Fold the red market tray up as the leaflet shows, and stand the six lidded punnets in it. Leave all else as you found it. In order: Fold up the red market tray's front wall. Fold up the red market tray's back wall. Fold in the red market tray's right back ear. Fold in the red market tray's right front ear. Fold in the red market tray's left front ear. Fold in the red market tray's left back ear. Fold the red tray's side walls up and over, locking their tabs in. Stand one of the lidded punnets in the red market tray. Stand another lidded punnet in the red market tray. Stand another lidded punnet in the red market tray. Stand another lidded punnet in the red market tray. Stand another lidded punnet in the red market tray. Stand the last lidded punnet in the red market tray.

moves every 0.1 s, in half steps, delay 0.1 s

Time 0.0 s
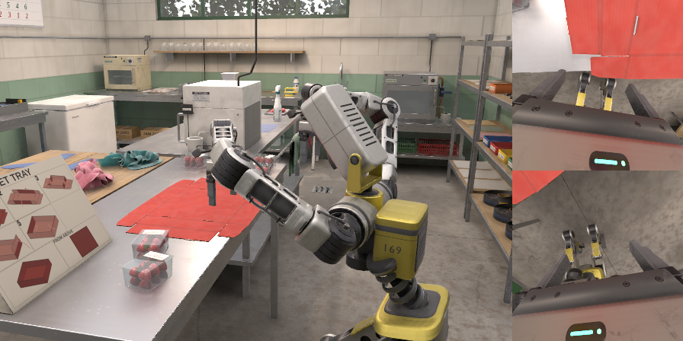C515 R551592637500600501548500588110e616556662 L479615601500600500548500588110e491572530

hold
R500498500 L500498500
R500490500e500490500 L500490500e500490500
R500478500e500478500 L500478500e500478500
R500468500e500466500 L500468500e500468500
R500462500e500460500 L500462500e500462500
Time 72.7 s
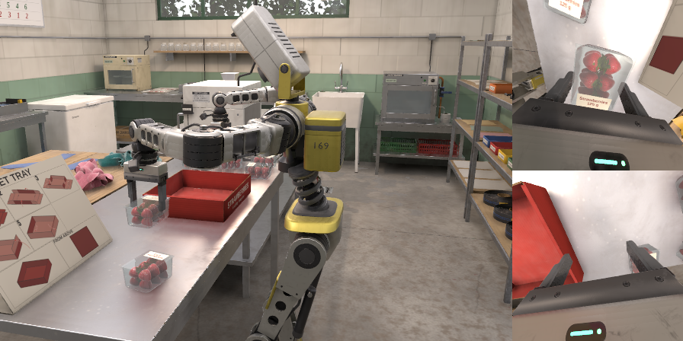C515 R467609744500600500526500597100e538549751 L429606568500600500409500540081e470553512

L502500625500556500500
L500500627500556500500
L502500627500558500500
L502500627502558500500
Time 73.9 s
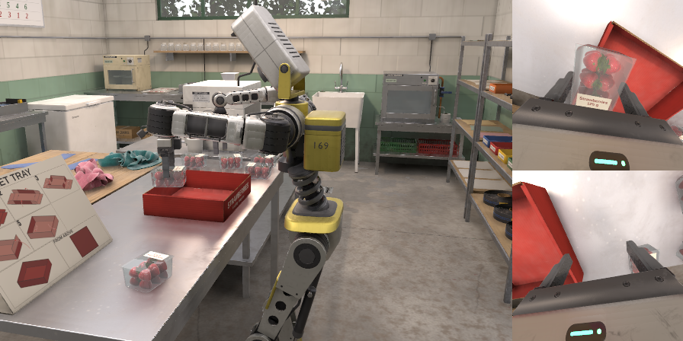C515 R467609744500600500526500597100e538549751 L431607649501600499511500599081e443550580

R500500500 L498526545500522502500
L498516514
hold
hold
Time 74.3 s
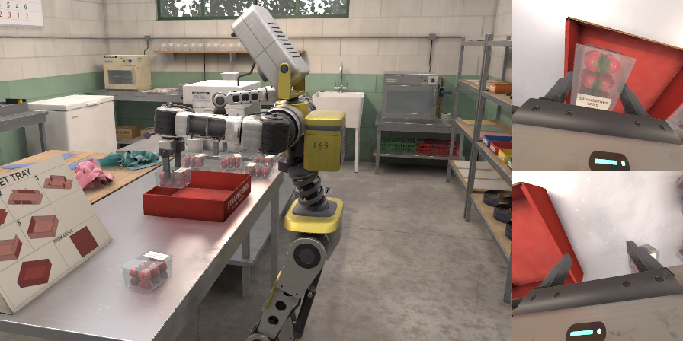C515 R467610745500600500526500597100e538549751 L431611657500600499525501597081e444552587

hold
hold
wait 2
L500498498
hold
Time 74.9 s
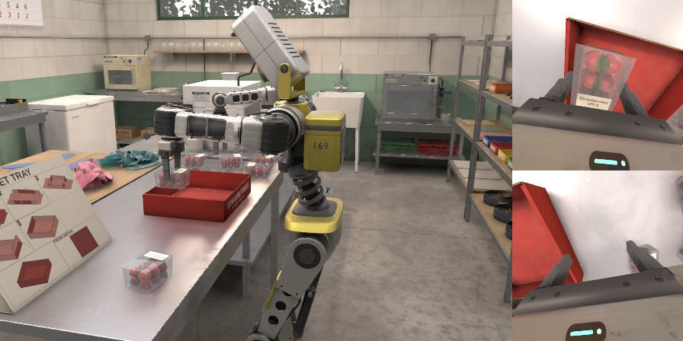C515 R467610745500600500526500597100e538549751 L430612657500600500525500597081e443552586

hold
hold
L496524499
L492550499
L496562499
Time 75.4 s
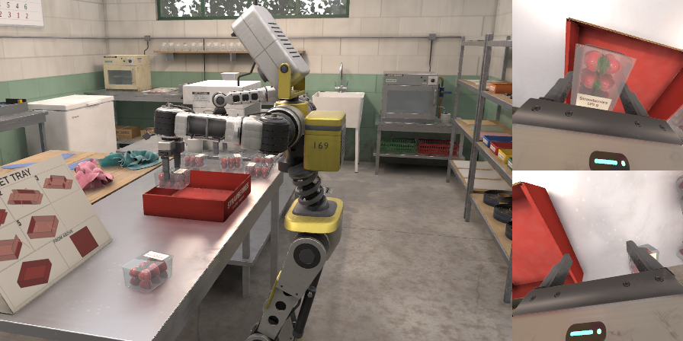C515 R467610745500600500526500597100e538549751 L430613657500600500525500597081e443553586

L498562500
L502562500
L500558500
L500544500
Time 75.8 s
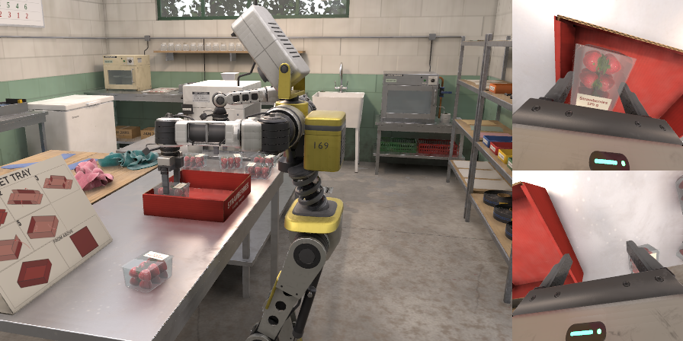C515 R467610745500600500526500597100e538549751 L429629657500600499525500597081e444562587

L500528502
L502512500
L500506500500500500505
hold
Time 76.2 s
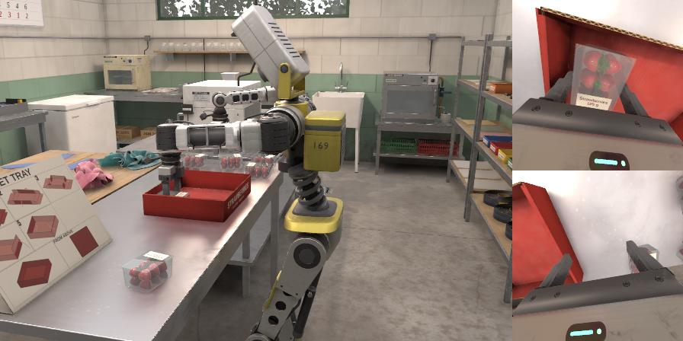C515 R467610745500600500526500597100e538549751 L429634657500600500525500597081e444564588

L500500500
hold
hold
hold
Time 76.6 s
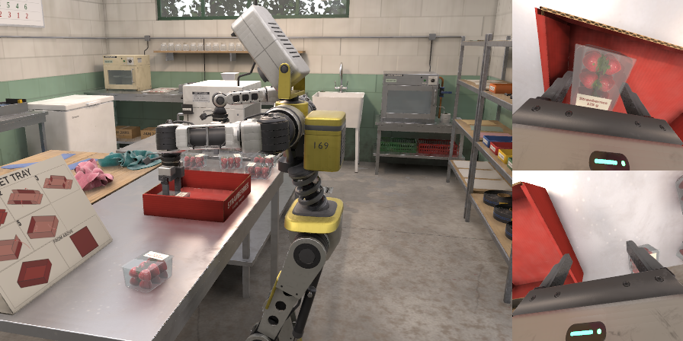C515 R467610745500600500526500597100e538549751 L429634657500600500525500597086e444564588

L500458500
L500418500
L502400498
L502406486500496500504
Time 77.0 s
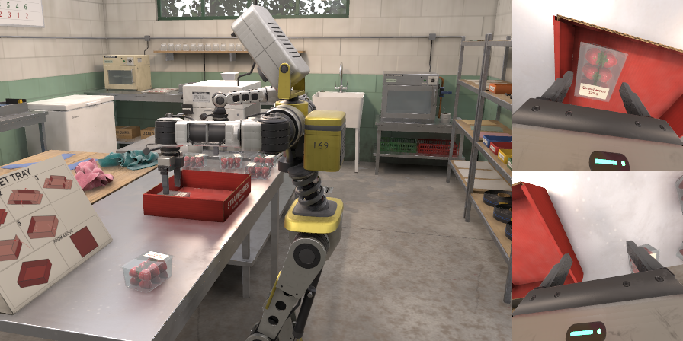C515 R467610745500600500526500597100e538549751 L429623657500600500525500597086e443560587

L503430449500484500500e494452442
Re502496500 L505458410500474498506
L506480386500468498500
L506494378500464500503
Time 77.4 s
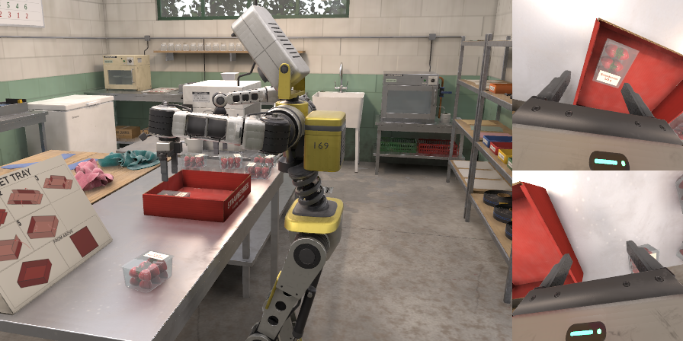C515 R467609745500600500526500597100e539549751 L430609643500600500512500599094e442550575

L508502376500462500500
L508502376500462498504
L508502374498462498500
L508502374498464498500
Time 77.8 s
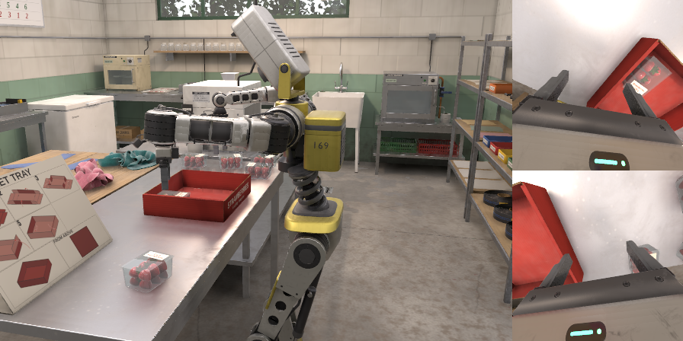C515 R467610745500600500526500597100e538549751 L432609617500600501484499599101e445549549

L508502374500464498500
L508502374500462500504
L508502376498462500500
L508500376498464498500
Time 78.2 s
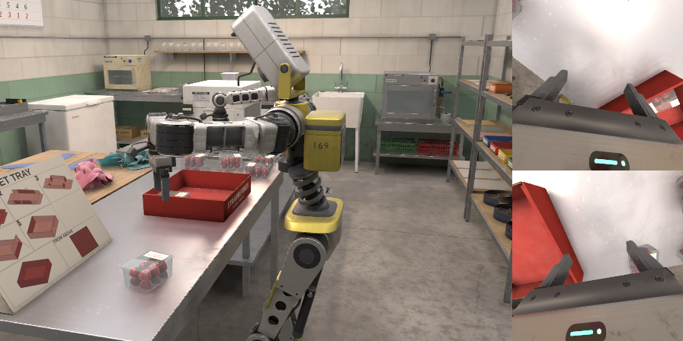C515 R467610744500600500526500597100e538549751 L434609586500600500454500589105e462552519

L508500376500464498500
L508500376500464500500
L508500376498464500500
L508500376498464500500
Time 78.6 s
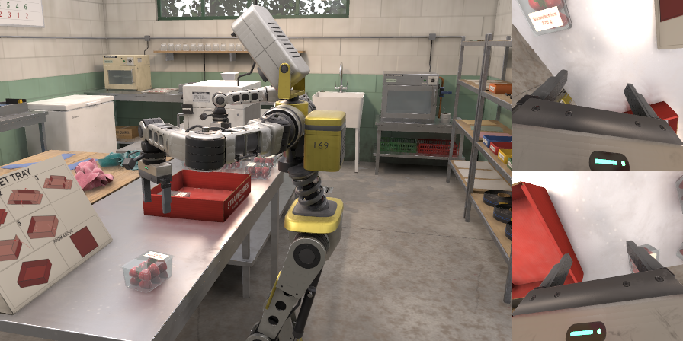C515 R467610745500600500526500597100e538549751 L436609559500600501432500573105e482556504

L508500376498464500500
L508502378498464498500
L507510384500466498500e570518484
L507520394500468500500e559518489
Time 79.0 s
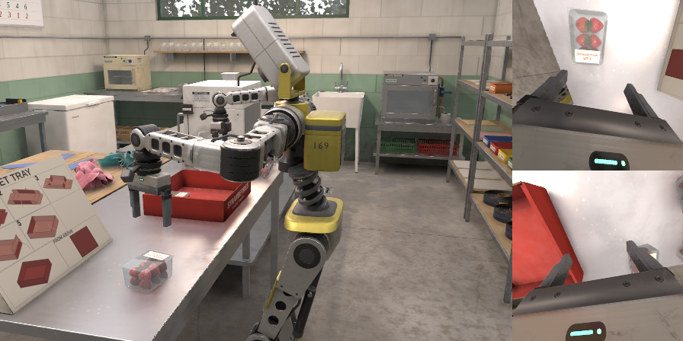C515 R467610745500600500526500597100e538549751 L437609536500600500417500555105e496559498

L504542431498478500500e536514495
L501558467
L499546490498498500500
L500522498
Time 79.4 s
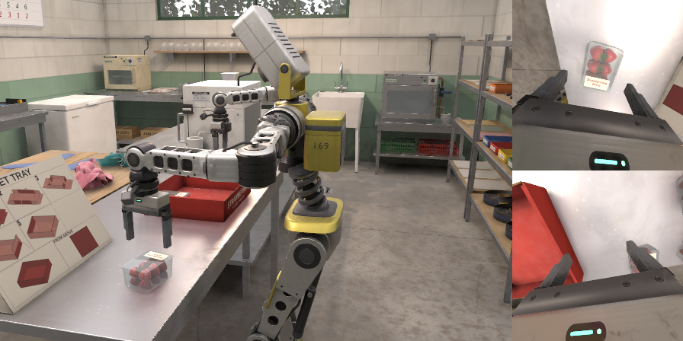C515 R467610745500600500526500597100e538549751 L438619523501600500410501544105e505561496

L500506502
L500502502
hold
hold
L495530505
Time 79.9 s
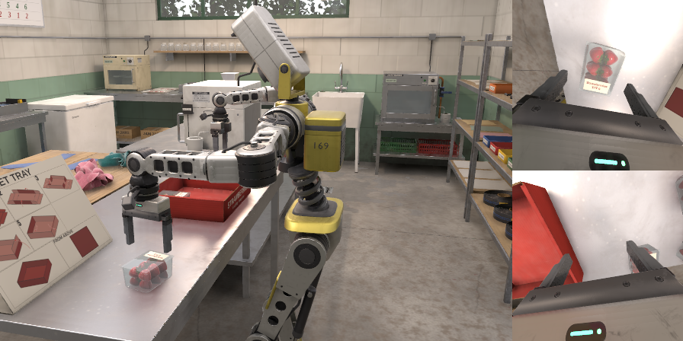C515 R467610745500600500526500597100e538549751 L438620523500600500410500544105e505561496

L491558507502502500496
L492566503
L498556500
L502532500
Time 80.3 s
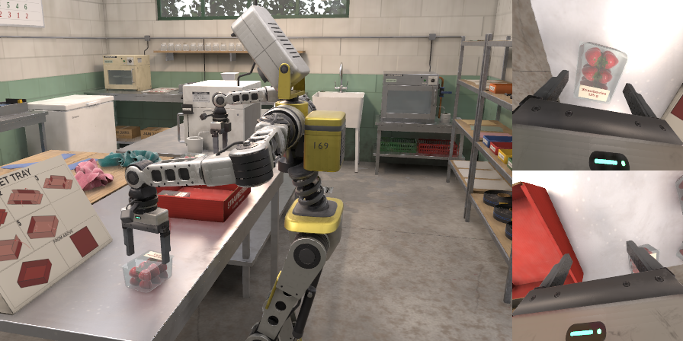C515 R467610745500600500526500597100e538549751 L437630524501600500410500545101e502561497

hold
L500500500
L500500500500500502482
hold
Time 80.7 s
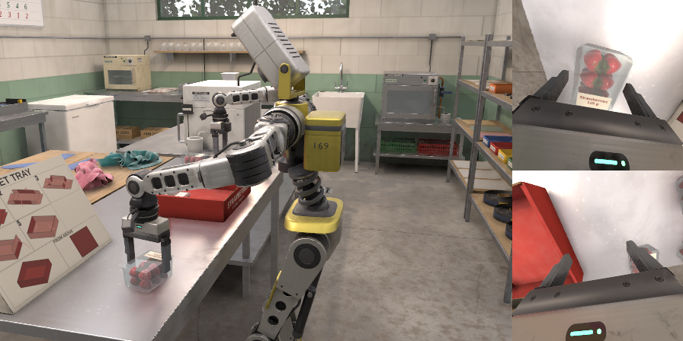C515 R467610745500600500526500597100e538549751 L437634524500600500410500545096e501561497

L498502500
hold
hold
L500500500500500500497
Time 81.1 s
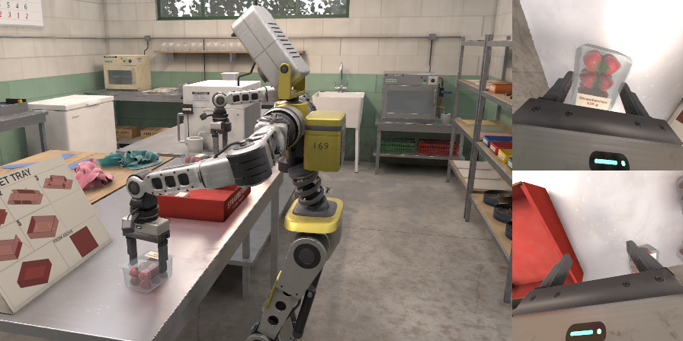C515 R467610745500600500526500597100e538549751 L437635524500600500410500545083e501561497

hold
hold
hold
L500460500
L500418500
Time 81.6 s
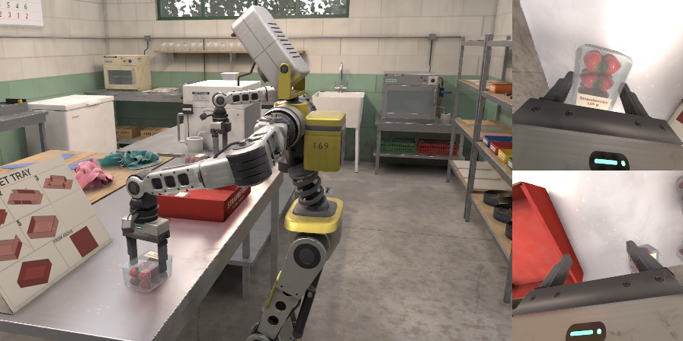C515 R467610745500600500526500597100e538549751 L437635524500600500410500545081e501561497

L500396502
L503400506500502498500
L506412529500510498500
L511430561500520500500
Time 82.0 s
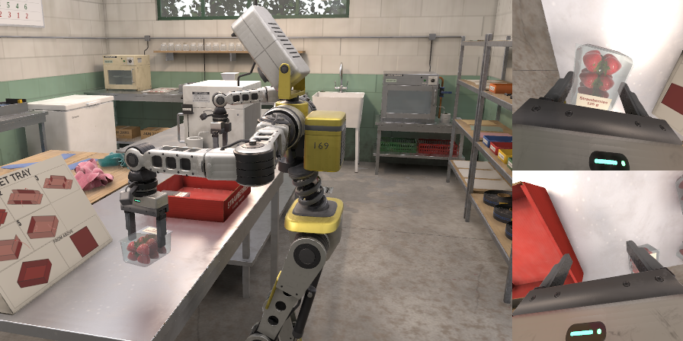C515 R467610745500600500526500597100e538549751 L437613525500600501411500546081e503560497

L518460594500528500500
L523486616500536500500
L524500624500540500500
L524500626500540500500
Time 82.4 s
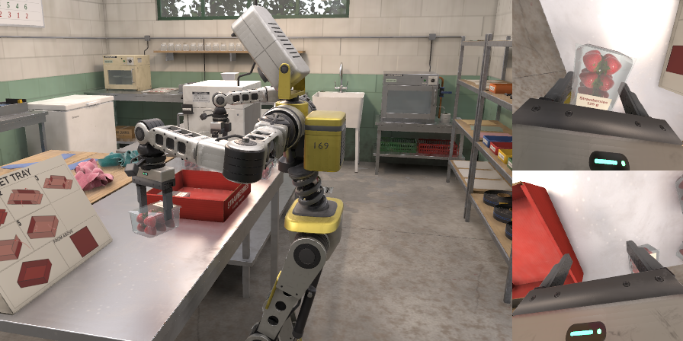C515 R467610745500600500526500597100e538549751 L441606543500600500421500562081e497559498

Re502500500 L524500626500538500500e414476537
L524500626502538500500e408472548
L524500626502540500500e402470563
L527500627502540500500e398474580
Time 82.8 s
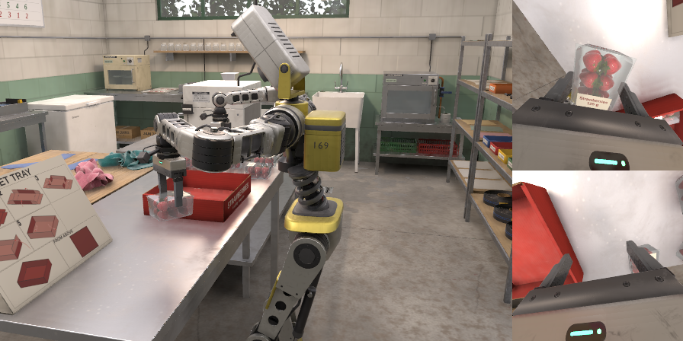C515 R467610745500600500526500597100e538549751 L446606573500600500446500584081e473553509

L524498626500538500500e400472593
L524500626500538500500e407474609
L524500626502540500500e418480619
L525500628502540500500e431482621
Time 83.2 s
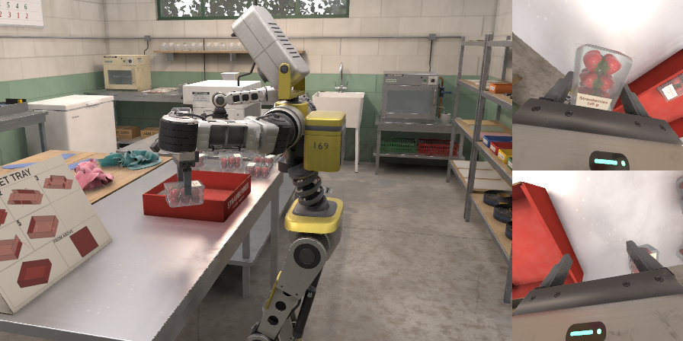C515 R467610745500600500526500597100e538549751 L451606597500600499469501595081e457548525

L523500628502538500500
L522500626502538500500
L522498626502540500500
L522502624502538500500
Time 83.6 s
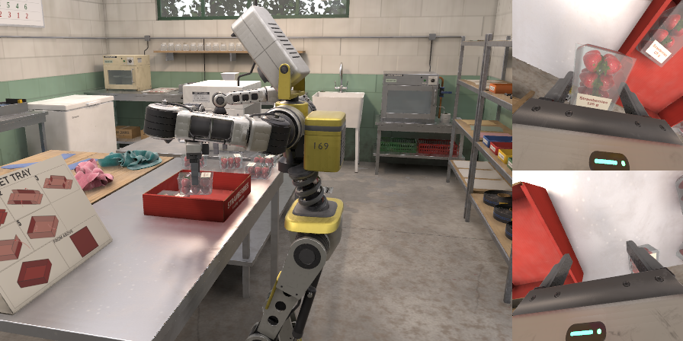C515 R467610745500600500526500597100e538549751 L457606627500600499502501600081e443546560

L520516608502534500500
L514528585502526500500e500514585
L507526547502514500500e504508552
L501516518
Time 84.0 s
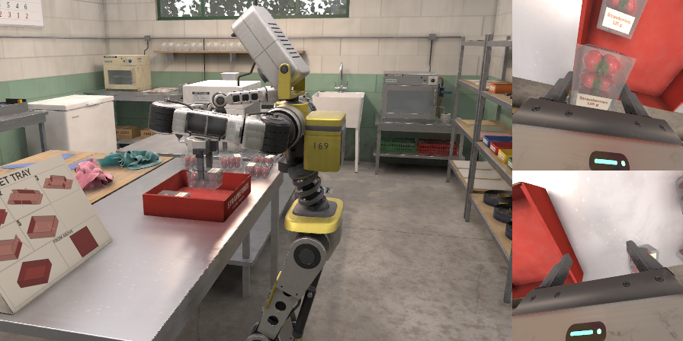C515 R467609745500600500526500597100e538549751 L462610648500600500524500597081e443548579

L496508503
hold
hold
hold
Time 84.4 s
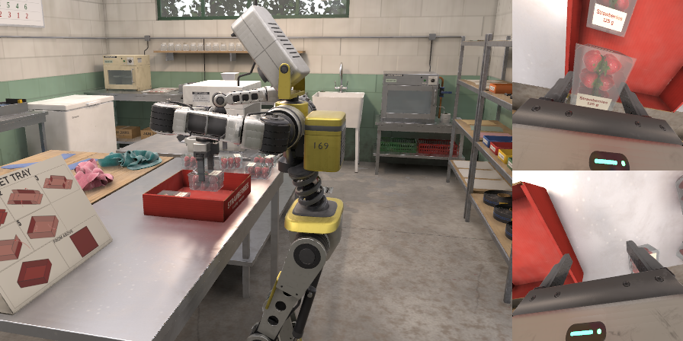C515 R467610745500600500526500597100e538549751 L461611649500600500524500597081e443548579

L504524497
L508550497
L506562499
L502562502
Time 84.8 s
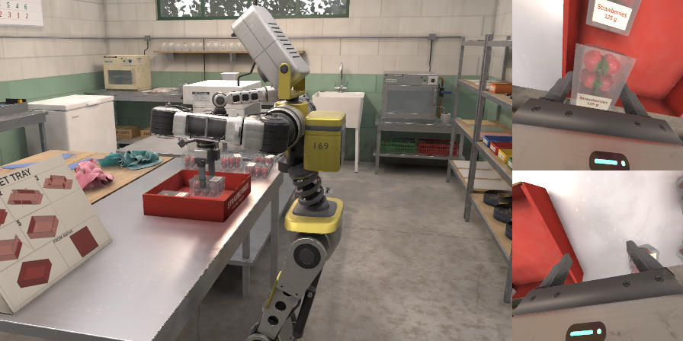C515 R467610745500600500526500597100e538549751 L462618648500600500524500597081e442551580

L500562500
L500558500
L500544500
L500528500
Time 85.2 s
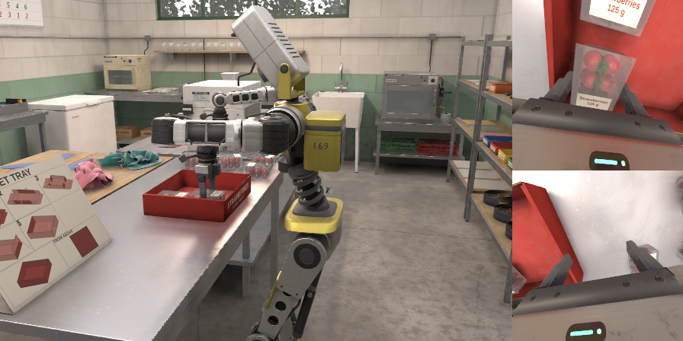C515 R467610745500600500526500597100e538549751 L462631648500600500524500597081e442559581

L500514500
L500506500500500502505
hold
hold
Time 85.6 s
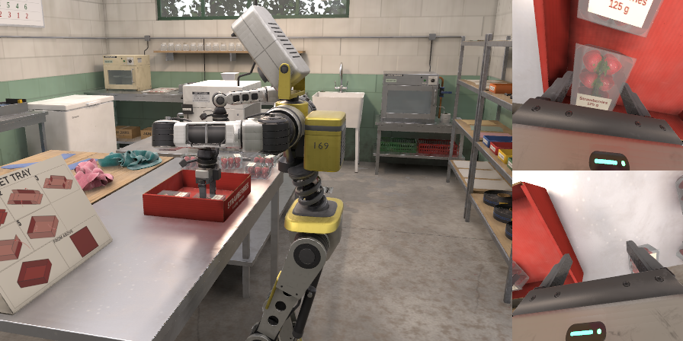C515 R467610745500600500526500597100e538549751 L462634649500600500524500597086e442561582

hold
R515500508 L500456498
R531500516 L500414498
R539498521 L497396496500496500500
